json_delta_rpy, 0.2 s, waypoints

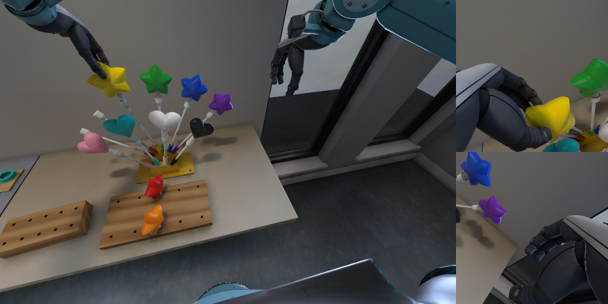R 488 -242 422, 1 0 -100, 100 0 1, 49, tips 15 15 124, 24 79 125, 6 79 125. L 623 188 445, 0 -17 -99, -98 -19 3, 30, tips 15 -23 124, 24 -68 125, 6 -68 125. Base. Head -13 48. Camera 124 -18 627, 65 -15 -74, -23 -97 0

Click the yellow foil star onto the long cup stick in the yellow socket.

{"right": {"position": {"x": 0.3, "y": 0.3, "z": -0.2}, "grip": 0.52, "thumb": {"thumb_x": 0.0, "thumb_y": -0.2, "thumb_z": 0.0}, "index": {"index_x": 0.0, "index_y": -0.6, "index_z": 0.0}, "middle": {"middle_x": 0.0, "middle_y": 0.1, "middle_z": 0.0}}, "left": {"position": {"x": 37.9, "y": 23.7, "z": 10.7}, "rotation": {"roll": -0.2, "pitch": -1.2, "yaw": -7.1}, "grip": 0.16, "thumb": {"thumb_x": 1.1, "thumb_y": -15.6, "thumb_z": -3.3}, "index": {"index_x": -1.1, "index_y": 8.0, "index_z": -1.9}, "middle": {"middle_x": 0.7, "middle_y": 7.2, "middle_z": -2.1}}}
